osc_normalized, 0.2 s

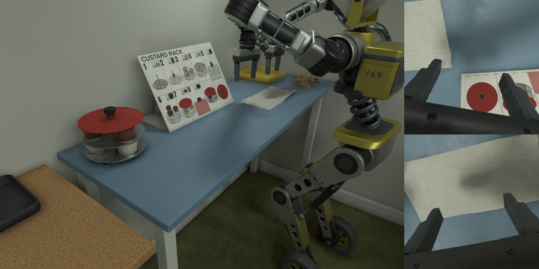R 402 -37 136, 0 0 -100, 15 -99 0, 84. L 389 180 147, 0 -1 -100, 17 99 -1, 80. Base. Camera -343 1077 463, 66 -59 -46, -66 -75 0

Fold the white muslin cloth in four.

[-0.002, 0.002, -0.053, 0.000, 0.000, 0.000, -0.48, 0.000, 0.000, 0.000, 0.000, 0.000, 0.000, -0.46, 0.000, 0.000, 0.000]
